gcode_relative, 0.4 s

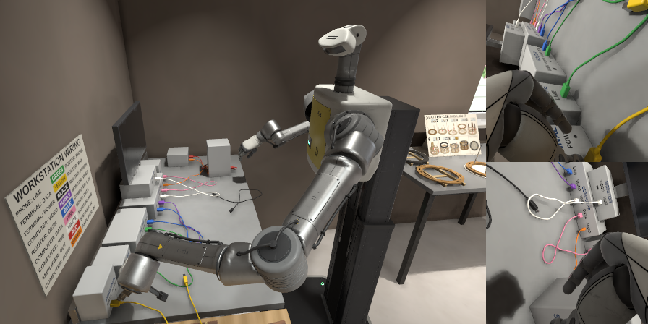R 362 -497 143, 27 -46 -85, 87 50 0, 19, tips 15 26 134, 16 76 135, 7 47 80, -11 44 71. L 740 331 77, 56 1 -83, -2 100 0, 16, tips 15 -28 134, 16 -74 136, 7 -48 79, -11 -43 71. Base. Camera 403 925 776, -2 -91 -42, -100 2 1

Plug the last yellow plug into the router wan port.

T1 G91 G1 X0.0 Y0.0 Z0.0 A0.0 B0.0 C0.0 S19.0
T2 G91 G1 X-51.5 Y-26.2 Z4.9 A0.0 B0.1 C-22.3 S15.9
T2 M100 (middle) 0.1 1.2 0.7
